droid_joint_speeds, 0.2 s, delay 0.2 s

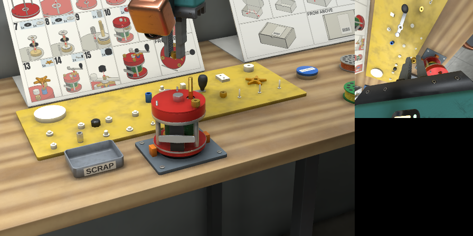R joints -19 6 96 0 78 -91, 682 216 146, 0 0 -100, -94 -35 0, 14. Base. Camera -62 898 515, 66 -60 -45, -69 -73 -3

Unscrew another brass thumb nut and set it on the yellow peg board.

[0.03, 0.06, 0.19, 0.02, -0.27, 0.60, 0.92, 0.000, 0.000, 0.00]
